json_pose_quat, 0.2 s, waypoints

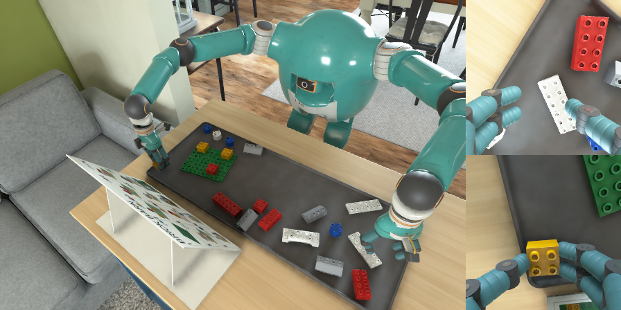R 666 -337 37, 1 0 -100, 21 98 0, 25, tips 0 -21 145, 12 21 146, -12 21 146. L 650 380 73, -1 1 -100, 44 -90 -1, 44, tips 0 31 145, 12 -31 147, -12 -30 146. Base. Camera 1089 293 775, -56 -41 -72, -52 85 -8
{"right": {"position": [0.666, -0.337, 0.037], "rotation": [0.003, 0.108, 0.994, -0.002], "gripper": 0.025, "thumb": [0.000, -0.021, 0.145], "index": [0.012, 0.021, 0.146], "middle": [-0.012, 0.021, 0.146]}, "left": {"position": [0.650, 0.380, 0.073], "rotation": [0.006, -0.974, -0.228, 0.002], "gripper": 0.044, "thumb": [0.000, 0.031, 0.145], "index": [0.012, -0.031, 0.147], "middle": [-0.012, -0.030, 0.146]}, "base": [0.000, 0.000, 0.000]}

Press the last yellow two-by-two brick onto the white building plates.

{"right": {"position": [0.661, -0.339, 0.062], "rotation": [0.003, 0.099, 0.995, -0.002], "gripper": 0.010, "thumb": [0.000, 0.011, 0.129], "index": [0.012, -0.005, 0.136], "middle": [-0.012, -0.002, 0.137]}, "left": {"thumb": [0.000, 0.031, 0.146], "index": [0.012, -0.030, 0.147]}}
